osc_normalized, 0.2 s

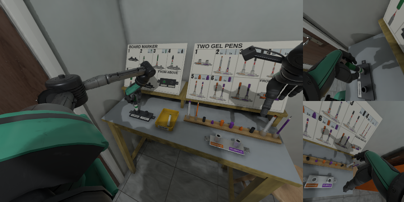R 596 32 227, 0 0 -100, 100 0 0, 96, tips 15 -12 123, 21 106 124, 4 106 125, -13 107 122, -28 104 102. L 422 562 102, 1 1 -100, 65 -76 0, 26, tips 15 -26 124, 24 -67 125, 6 -67 125, -10 -40 66, -22 -39 59. Base. Camera 129 65 493, 53 62 -58, 71 -70 -10

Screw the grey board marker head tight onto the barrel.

[0.000, 0.000, 0.000, 0.000, 0.000, 0.000, -1.00, 0.000, 0.000, 0.000, 0.000, 0.000, 0.000, 0.000, 0.000, 0.000, 0.000, 0.000, 0.000, 0.000, 0.000, 0.000, 0.000, 0.000, 0.000, 0.000, 0.000, 0.000, 0.45, 0.000, 0.000, 0.000, 0.000, 0.000, 0.000, 0.000, 0.000, 0.000, 0.000, 0.000, 0.000, 0.000, 0.000, 0.000, 0.000, 0.000, 0.000]
